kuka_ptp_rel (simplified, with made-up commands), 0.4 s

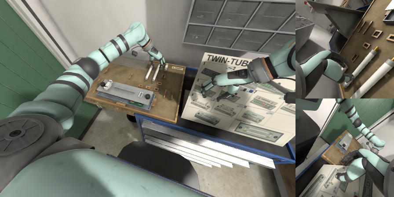R joints 107 81 -92 126 140 -53 -15, 359 -125 1144, 0 0 -100, 10 100 0, 32, tips 12 17 104, 20 62 105, 5 62 105. L joints 69 41 -44 66 122 -88 -37, 593 135 1047, 18 0 -98, 1 100 0, 31, tips 13 -18 105, 20 -61 105, 5 -61 105. Torso joints 312. Base. Head 18 52. Camera 96 23 1430, 53 19 -82, 31 -95 -2

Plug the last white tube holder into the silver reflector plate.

R: PTP_REL {A1 0.10, A2 -0.04, A3 -0.01, A4 0.10, A5 -0.10, A6 0.05, A7 0.18}
R: GRIP(32.7)
L: PTP_REL {A1 7.86, A2 -14.02, A3 0.26, A4 -24.38, A5 -4.22, A6 2.56, A7 -11.84}
L: GRIP(30.6)
